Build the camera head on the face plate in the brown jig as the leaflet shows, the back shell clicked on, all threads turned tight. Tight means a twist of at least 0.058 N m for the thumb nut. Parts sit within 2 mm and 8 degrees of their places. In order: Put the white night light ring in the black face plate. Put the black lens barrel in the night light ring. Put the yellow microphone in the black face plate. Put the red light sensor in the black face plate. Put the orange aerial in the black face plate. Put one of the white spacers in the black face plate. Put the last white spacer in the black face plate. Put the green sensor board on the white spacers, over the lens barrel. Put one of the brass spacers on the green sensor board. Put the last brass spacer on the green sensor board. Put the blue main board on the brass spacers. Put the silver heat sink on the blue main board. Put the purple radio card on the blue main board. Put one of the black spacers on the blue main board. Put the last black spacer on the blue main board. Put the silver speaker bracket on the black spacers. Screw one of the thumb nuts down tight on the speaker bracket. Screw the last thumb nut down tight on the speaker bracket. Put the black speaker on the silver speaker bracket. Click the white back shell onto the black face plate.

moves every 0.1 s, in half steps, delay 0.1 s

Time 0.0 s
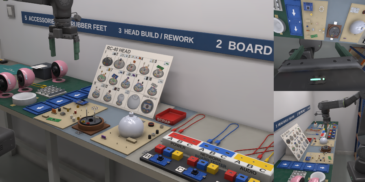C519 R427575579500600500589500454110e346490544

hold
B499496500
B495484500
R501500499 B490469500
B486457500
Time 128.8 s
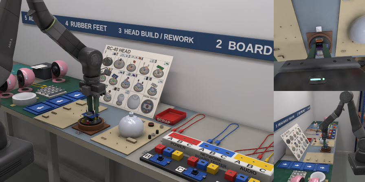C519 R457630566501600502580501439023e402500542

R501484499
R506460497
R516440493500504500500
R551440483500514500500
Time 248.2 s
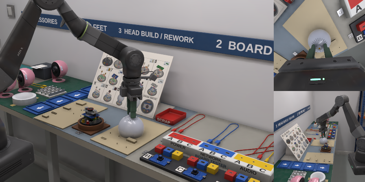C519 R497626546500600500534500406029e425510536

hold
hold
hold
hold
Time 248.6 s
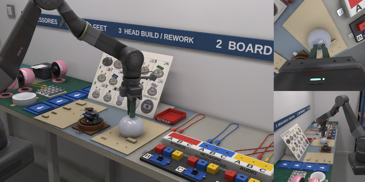C519 R497626546500600500534500406017e424510536

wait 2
R499492501
R497484500
R494458500
R489432503
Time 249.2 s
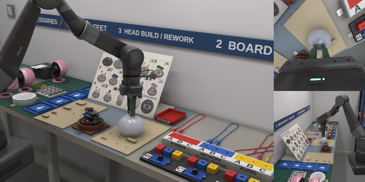C519 R497621547500600500534500406017e422508535

R462416513
R431416524
R404436533
R387460539
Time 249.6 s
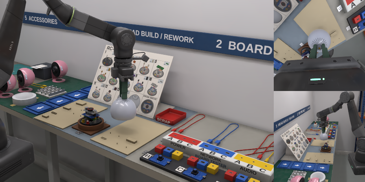C519 R483605552501600500534500406017e405499532

R381476542
R385484540
R405500535
R429514525
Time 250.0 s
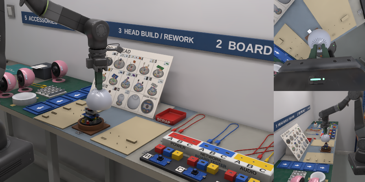C519 R459602560501600500534499406017e388493529

R460518514
R486512506
hold
hold
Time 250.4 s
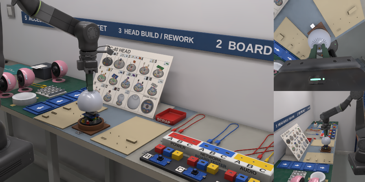C519 R454604562500600500534500406017e386493529

R499500499
hold
R499502499
R500512500
R500524500
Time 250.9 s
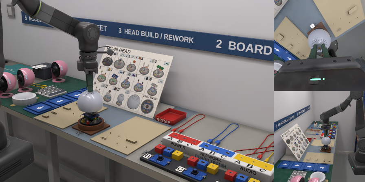C519 R454606562500600500534500406017e387493530

R499538499
R499546499
R499544501
R497536500
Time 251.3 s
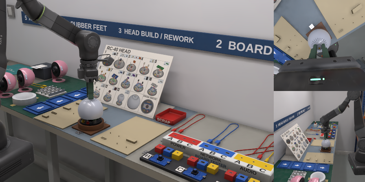C519 R454615562500600500534500406017e392495534

R499522499
R499512499
R499508499
R497506500
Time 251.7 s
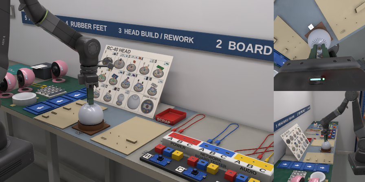C519 R454619562500600500534500406017e394496535

hold
hold
R499502499
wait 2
R499506499
R497510500
R497512500
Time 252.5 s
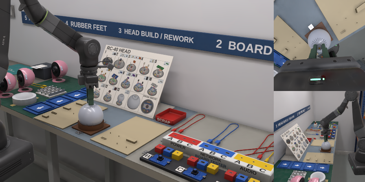C519 R454619562500600500534500406017e394496535

R499516499
R499520499
R497524500
R499526499
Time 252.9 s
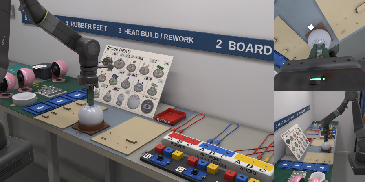C519 R454620562501600500534500406017e395496536

R499528499
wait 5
R499522499
R499514499
R499508499
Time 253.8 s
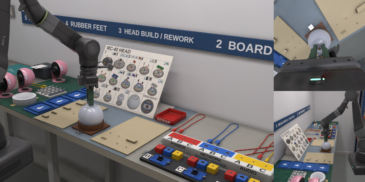C519 R454620562501600500534500406017e394496536

R499502499499500501514
R499500499
hold
hold
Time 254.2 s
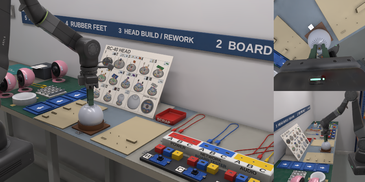C519 R454620562500600500534500406017e394496535

hold
hold
R497496500
R497486500
